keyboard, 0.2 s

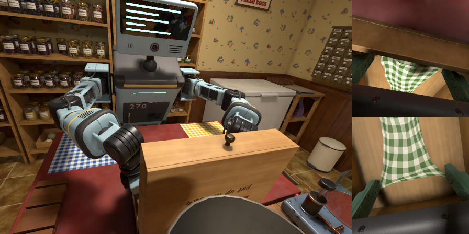R -34 444 347, 29 95 11, 34 0 -94, 102. L 166 445 419, -30 95 -11, 34 -1 -94, 105. Base. Camera 468, 5 45 89, 99 -11 0

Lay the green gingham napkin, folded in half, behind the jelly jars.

R> r2 L> d1 r2 s1 x1
